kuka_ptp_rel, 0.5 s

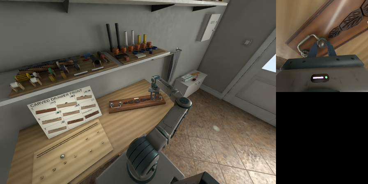R joints 92 90 87 77 -89 88 -133, 408 -510 60, 0 1 -100, 89 45 0, 32. Torso joints 587. Base. Camera -14 94 766, 55 -50 -67, -67 -74 0

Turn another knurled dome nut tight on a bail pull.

PTP_REL {A1 0.00, A2 -0.30, A3 -0.23, A4 -0.03, A5 0.43, A6 -0.23, A7 -26.77}
SET_torso({t1 -1.3})
